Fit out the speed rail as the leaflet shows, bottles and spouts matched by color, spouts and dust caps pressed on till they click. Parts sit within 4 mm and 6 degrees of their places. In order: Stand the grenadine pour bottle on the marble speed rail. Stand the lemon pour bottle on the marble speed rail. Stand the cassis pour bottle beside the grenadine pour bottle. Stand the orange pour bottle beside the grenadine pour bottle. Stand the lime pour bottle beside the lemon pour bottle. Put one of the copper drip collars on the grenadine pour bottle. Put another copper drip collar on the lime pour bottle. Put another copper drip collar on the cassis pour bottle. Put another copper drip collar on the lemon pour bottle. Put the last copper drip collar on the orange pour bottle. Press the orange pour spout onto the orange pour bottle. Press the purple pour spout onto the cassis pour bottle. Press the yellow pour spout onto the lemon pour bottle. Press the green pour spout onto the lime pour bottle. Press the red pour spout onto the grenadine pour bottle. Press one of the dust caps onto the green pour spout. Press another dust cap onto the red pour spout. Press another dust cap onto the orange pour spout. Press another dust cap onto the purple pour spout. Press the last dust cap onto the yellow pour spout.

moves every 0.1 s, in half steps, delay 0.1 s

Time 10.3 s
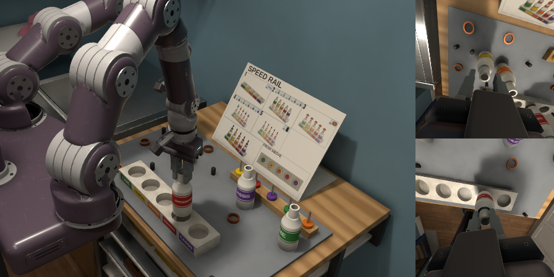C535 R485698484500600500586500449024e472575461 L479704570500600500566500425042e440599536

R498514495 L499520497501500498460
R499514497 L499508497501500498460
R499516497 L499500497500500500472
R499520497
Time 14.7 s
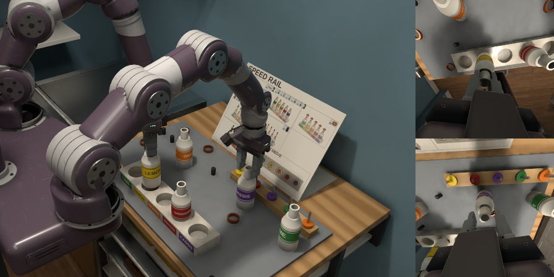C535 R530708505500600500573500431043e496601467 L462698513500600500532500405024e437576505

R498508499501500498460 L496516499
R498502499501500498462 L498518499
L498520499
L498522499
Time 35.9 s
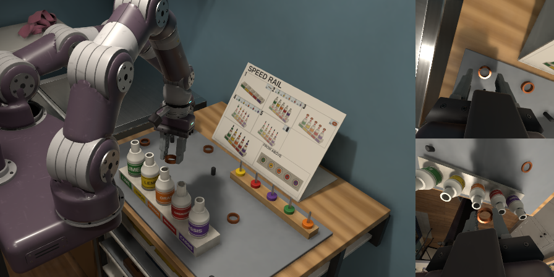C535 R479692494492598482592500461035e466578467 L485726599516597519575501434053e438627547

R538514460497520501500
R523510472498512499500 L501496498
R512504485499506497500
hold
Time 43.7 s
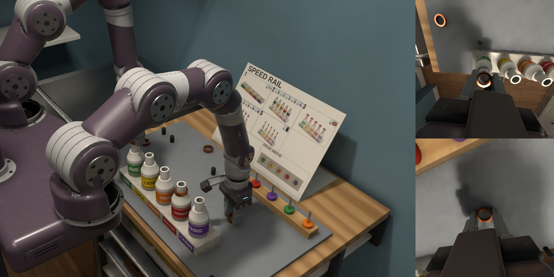C535 R521738489500600500548500413035e499617467 L451699529505600503554500416034e434574519

L498502499
hold
hold
hold
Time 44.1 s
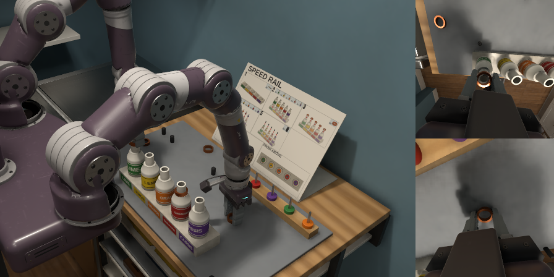C535 R521738489500600500549500413035e499617467 L451700529507600504553500415034e434575519

L499508497506500489500
L499518497513500481500
L498520499514498479500
L498518499511498483500
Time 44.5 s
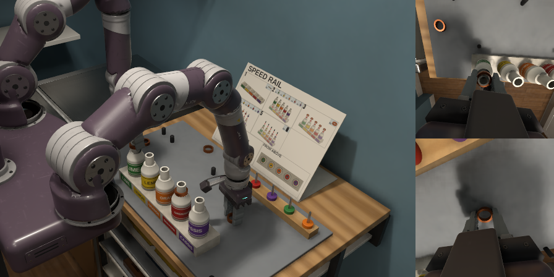C535 R521738489500600500549500413035e499617467 L451703529515598510553500415034e435577519

L498514499506500489500
L498510499503502497519
L498506499
hold
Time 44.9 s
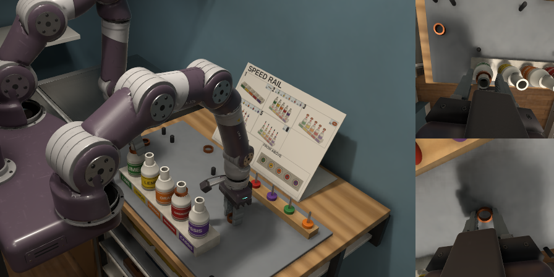C535 R521738489500600500549500413035e499617467 L451706529521597514553500415053e437581521

hold
R498496499 L499496497
R498484499 L499484497
R497464497499498502500 L498468499
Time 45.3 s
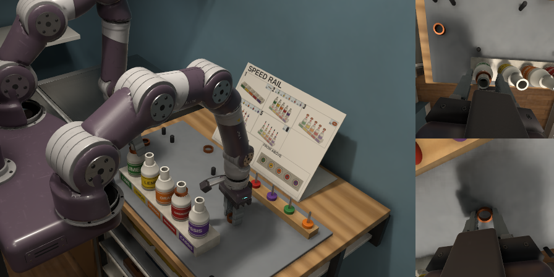C535 R521737489500600500548500413035e499617467 L451706529521597514553500415053e438581520

R491434490498492506500 L498450499
R480410484495488509500 L499440504500498500500
R469400474492484512500 L498456523497492501500
R457402466491480514500 L496482545497486503500
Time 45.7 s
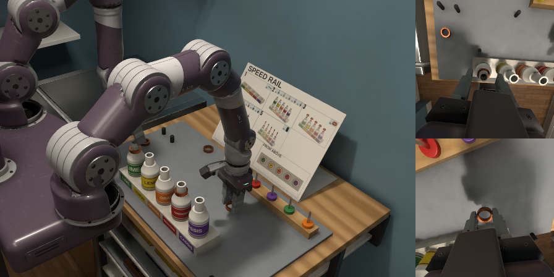C535 R518722487496600498554500416035e497605464 L451695530521597514554500416053e431572517

R449410458491480514500 L496510571495480507500
R444416454488480515500 L497532586495476509500
R442426454489482513500 L496546588492476510500
R446438455490486509500 L494552587492478510500
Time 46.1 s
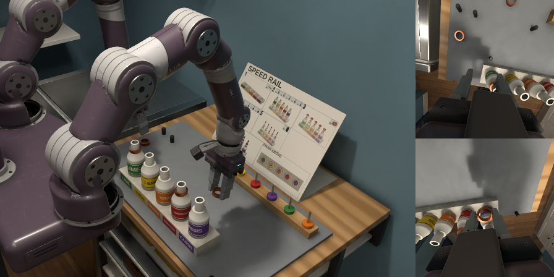C535 R508703478488599490566500425035e491587459 L451699546514598512567500425053e429574525

R458458464494490506500 L491556584490480509500
R473476475496494505500 L490558581490482509500
R486488486 L493562580492484510500
L496564575493486508500
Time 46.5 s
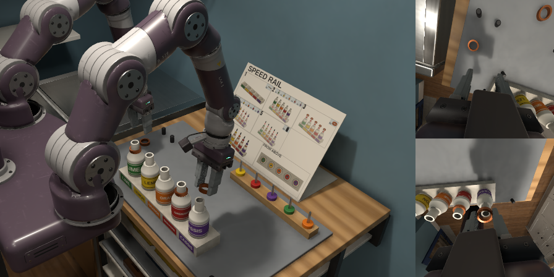C535 R500695471486598486571500429035e485578455 L450711564505600505577499436053e430588540

L498564565494488506500
L498558552496490505500
L497544533499494502500
L496528516
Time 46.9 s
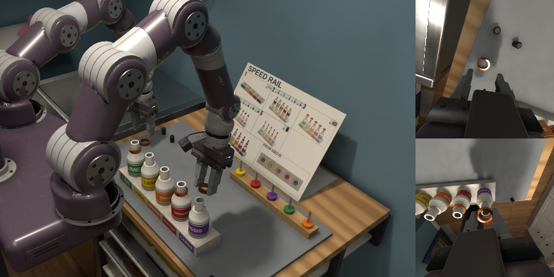C535 R500695471485598485571500429035e485578454 L450725578500600500582500442053e430605550

L499512504
L501502498
L501500496500500500500
L499500497
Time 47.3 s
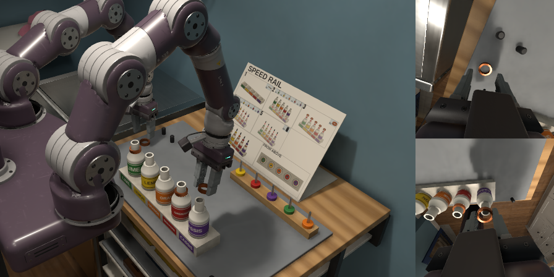C535 R500695471485598485571500429035e485578454 L450727579500600500582500443053e430609551

hold
hold
hold
R494508494 L501508498
R490516488 L501520498
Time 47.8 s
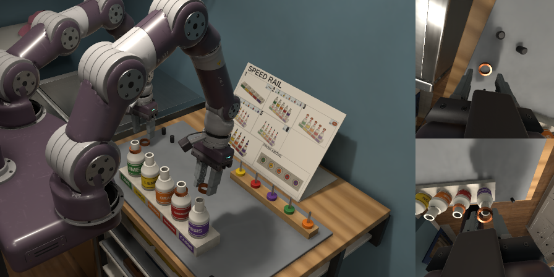C535 R500695471485598485571500429035e485578454 L450727579500600500582500443053e430609551

R486520486 L501530498
R488518487 L501534498
R491512490 L501528498
R494508494 L499516497500498500460
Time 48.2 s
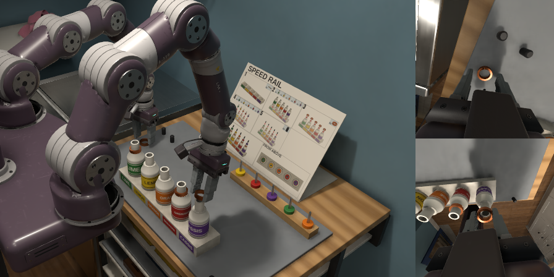C535 R497699469485598485571500429035e485580455 L450734579500600500582500443053e430615552

R494504494 L499506497500498500460
R496504494 L499500497502500501465
R499504497503500497500
R499506497504500495500
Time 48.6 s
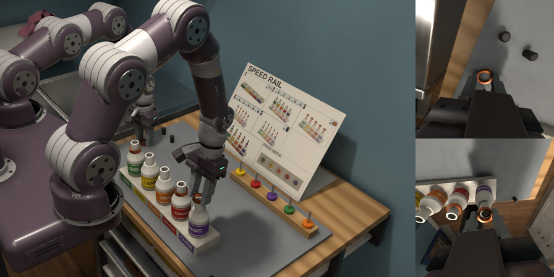C535 R496701468485598485571500429035e486580455 L450736579500600500582500443034e431617552

hold
R499500497
hold
hold
hold
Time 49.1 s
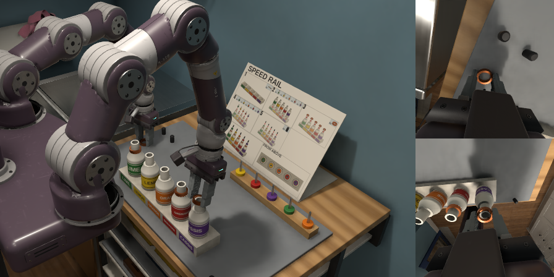C535 R496702468487598487571500429035e485581455 L450736579500600500582501443034e431617552

hold
R499508497509500493500
R498518499516500485500
R500522500518500481500
R501522498514500484500
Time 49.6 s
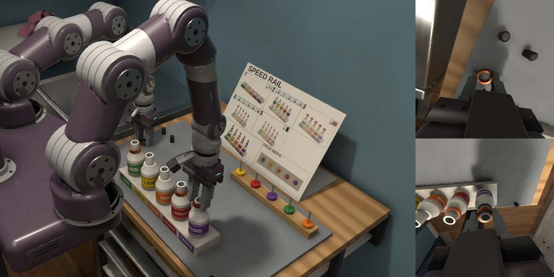C535 R496705468495600494571500429035e485581455 L450736579500600500582501443034e431617552

R499516497509500493500
R499510497503500497518
hold
R500500500
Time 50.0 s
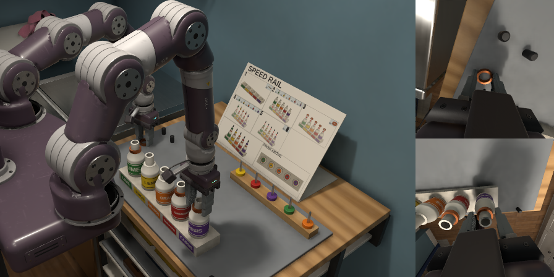C535 R496709468500600500571500429053e485583455 L450736579500600500582501443034e431617552

hold
R499496497 L499498497
R499484497 L499486497
R501468498 L501468492500502500500
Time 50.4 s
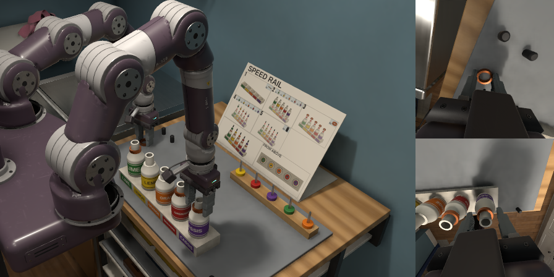C535 R496708468500600499571500429053e485583455 L450736579499600500582501443034e431617552

R505440498 L506444472497506501500
R513418498500504500500 L511428451495510502500
R532410501500508500500 L517424434494514504500
R547416504499510502500 L519430422494518506500
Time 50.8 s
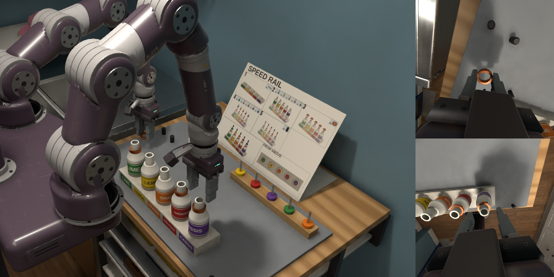C535 R499694469501600500569499428053e480573449 L452724572499600499579500439034e432606549

R565424508499512502500 L521436416492520506500
R575434510500512500500 L522442414492520506500
R575448510500512500500 L523444413491522507500
R569460510500512500500 L522444410491526507500
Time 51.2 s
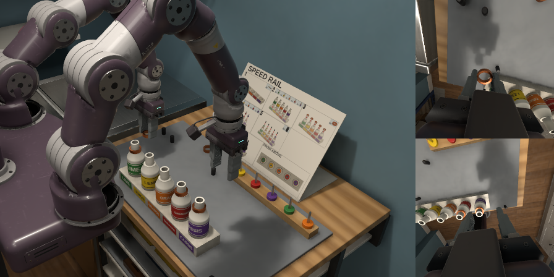C535 R513678471500600500563500422053e479566443 L456710554494600495569501428034e436593537

R550474507 L522446410493526508500
R531484503499504497500 L522450408493528508500
R515492501 L520452407493530508500
L522456408493530508500
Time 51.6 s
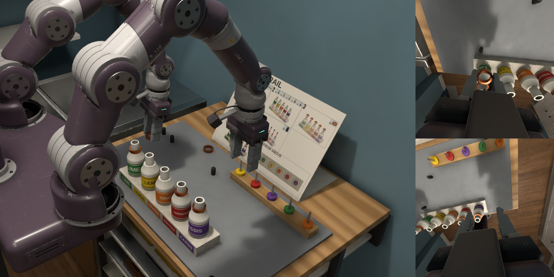C535 R523673473500600500559500419053e483567442 L462699534487599493553501415034e440583523

R498500499500500500500 L520464414495528507500
L519474424496526505500
L513488445497518503500
L507502469497510501500
